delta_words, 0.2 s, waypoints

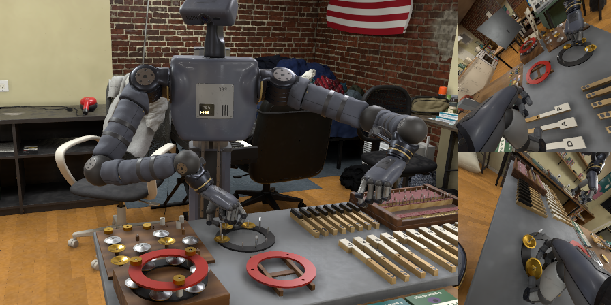R 7 573 1245, 4 100 -1, 99 -4 -13, 23, tips 17 21 106, 17 73 108, 6 45 65, -10 42 58, -21 41 53. L 383 453 1135, 0 100 0, 82 0 57, 31, tips 16 -15 107, 16 -79 108, 6 -44 74, -9 -40 66, -21 -39 59. Base. Camera 584, 1 27 96, 100 -3 0

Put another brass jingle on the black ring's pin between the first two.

R left 1 down 5 close 15t500503499i501495499m500500500r500500500l501499501 L left 1 cw 1 close 1t500500500i500501500m500500500r500501500l500500500 B500500500
